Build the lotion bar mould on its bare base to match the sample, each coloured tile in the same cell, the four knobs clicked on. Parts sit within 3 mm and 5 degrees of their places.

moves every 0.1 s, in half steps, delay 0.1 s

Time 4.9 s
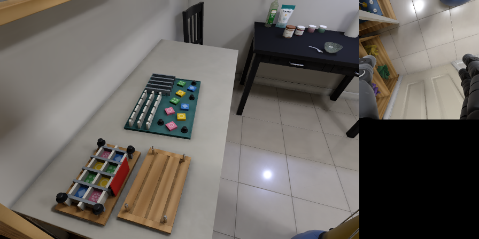C545 R555604212500600500580500440152t500408677i515590678m485590678e554458305

E339482
E337482
E342483
E356484
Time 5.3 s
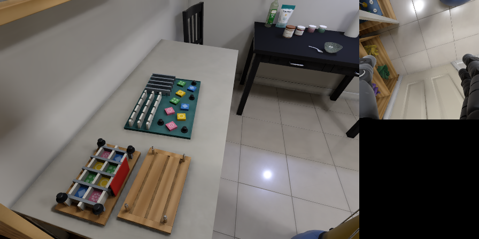C545 R555604212500600500580500440152t500408677i515590678m485590678e554458305

E375486
E402489
E432492
E462496
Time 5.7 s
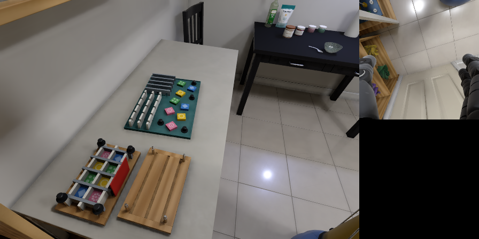C545 R555604212500600500580500440152t500408677i515590678m485590678e554458305

hold
hold
hold
hold
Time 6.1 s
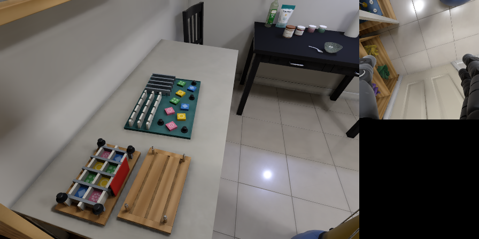C545 R555604212500600500580500440152t500408677i515590678m485590678e554458305

hold
hold
R496502524500496500500t500506500i500494500m500494500e474538539
R488506553500492500500t500512500i500488500m500488500e466554572
R476510578500490500500t500511500i500489500m500489500e479546590
